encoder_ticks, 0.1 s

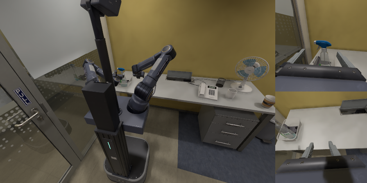R joints 16 45 53 128 65 -66 109, 473 -75 1018, 71 0 -71, 0 -100 0, 52. L joints 34 67 38 128 -5 -100 118, 537 206 1009, 97 23 -4, 22 -97 -13, 110. Torso joints 581. Base. Camera -592 -354 1607, 78 24 -58, 25 -97 -6
2225,2558,2651,3504,2783,1303,3293,52,2438,2811,2477,3505,1992,914,3391,110,581,0,0,2048

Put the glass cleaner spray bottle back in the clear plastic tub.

done
